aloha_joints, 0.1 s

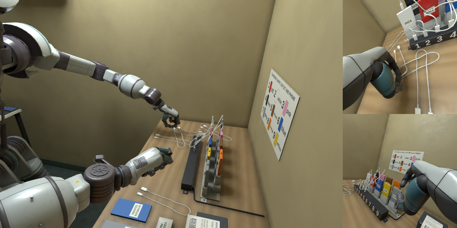R joints 35 68 -48 118 -29 -14 110, 645 -217 223, 50 51 -70, 76 14 64, 9, tips 24 38 134, 26 79 136, 9 54 93. L joints 60 57 -67 94 37 -50 53, 735 354 56, 1 -1 -100, -100 -6 -1, 0, tips 25 -49 133, 28 -66 135, 9 -54 80. Torso joints 542. Base. Camera 611 -797 718, 9 89 -44, 100 -10 2
[1.040, 0.987, -1.168, 1.645, 0.644, -0.881, 0.921, 0.00, 0.025, -0.049, 0.133, 0.028, -0.066, 0.135, 0.009, -0.054, 0.080, 0.604, 1.180, -0.833, 2.065, -0.504, -0.243, 1.921, 0.07, 0.024, 0.038, 0.134, 0.026, 0.079, 0.136, 0.009, 0.054, 0.093, 0.542, 0.000, 0.000, 0.000]

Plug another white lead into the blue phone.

[1.082, 1.000, -1.162, 1.675, 0.688, -0.930, 0.888, 0.00, 0.024, -0.053, 0.131, 0.028, -0.062, 0.134, 0.009, -0.055, 0.079, 0.604, 1.180, -0.834, 2.064, -0.503, -0.243, 1.921, 0.07, 0.024, 0.038, 0.134, 0.026, 0.079, 0.136, 0.009, 0.054, 0.092, 0.542, 0.000, 0.000, 0.000]
